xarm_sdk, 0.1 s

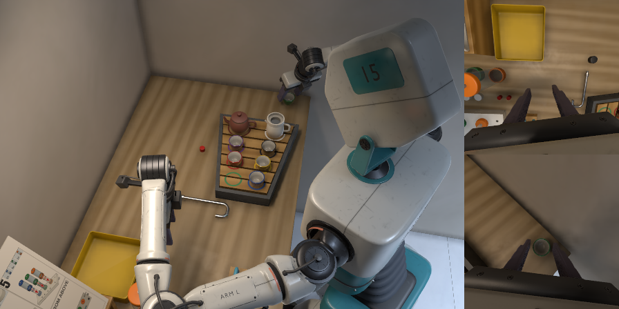R 527 -375 41, 37 -17 -91, -41 -91 0, 58. L 410 320 138, 0 0 -100, 64 -77 0, 56. Base. Camera -95 645 1159, 41 -47 -78, -76 -65 -1
right.set_servo_cartesian([527.0, -375.0, 41.0, -179.9, -24.0, -24.5])
right.set_gripper_position(387)
left.set_servo_cartesian([410.0, 320.1, 137.6, -180.0, 0.1, 39.5])
left.set_gripper_position(371)
base.move(0.0, 0.0, 0.0)

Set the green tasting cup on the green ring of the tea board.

right.set_servo_cartesian([527.2, -375.0, 30.0, -179.7, -24.1, -24.5])
left.set_servo_cartesian([409.9, 320.0, 137.8, -180.0, 0.2, 39.5])
base.move(-0.1, 0.0, 0.0)
